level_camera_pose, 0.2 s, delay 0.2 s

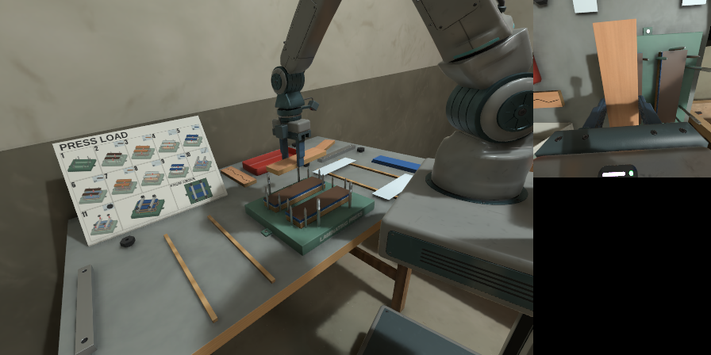R 51 264 685, 0 100 0, 61 0 -79, 54. Base. Camera 404, -4 42 91, 99 10 0
R513566421500600500561500421054 B500500500

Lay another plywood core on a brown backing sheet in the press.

R509571411500600500559500419043
